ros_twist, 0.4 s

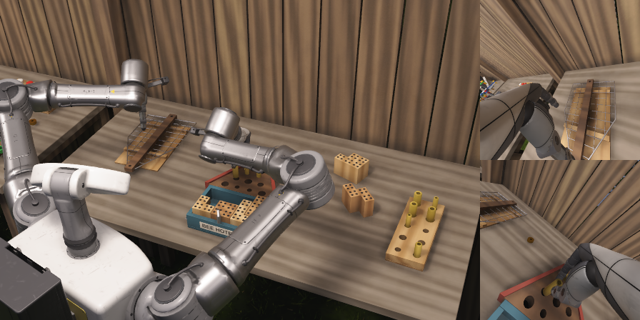R 661 88 120, 1 1 -100, 95 31 1, 3, tips 16 37 134, 17 64 135, 7 48 68, -11 47 60. L 620 433 172, 0 -1 -100, -48 -88 1, 66, tips 9 5 134, 16 -107 136, 7 -47 80, -11 -44 71. Base. Camera -431 -839 1188, 62 51 -60, 61 -79 -4

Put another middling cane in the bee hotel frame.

right_twist: {linear: {x: 0.007, y: 0.003, z: -0.017}, angular: {x: 0.01, y: 0.00, z: 0.00}}
right_gripper: {position: 0.000}
right_thumb: {thumb_x: 0.000, thumb_y: 0.000, thumb_z: 0.000}
right_index: {index_x: 0.000, index_y: 0.000, index_z: 0.000}
right_middle: {middle_x: 0.000, middle_y: 0.000, middle_z: 0.000}
right_ring: {ring_x: 0.000, ring_y: 0.000, ring_z: 0.000}
left_twist: {linear: {x: 0.000, y: 0.000, z: 0.000}, angular: {x: 0.00, y: 0.00, z: 0.00}}
left_gripper: {position: 0.066}
left_thumb: {thumb_x: 0.000, thumb_y: 0.000, thumb_z: 0.000}
left_index: {index_x: 0.000, index_y: 0.000, index_z: 0.000}
left_middle: {middle_x: 0.000, middle_y: 0.000, middle_z: 0.000}
left_ring: {ring_x: 0.000, ring_y: 0.000, ring_z: 0.000}
cmd_vel: {linear: {x: 0.000, y: 0.000}, angular: {z: 0.000}}
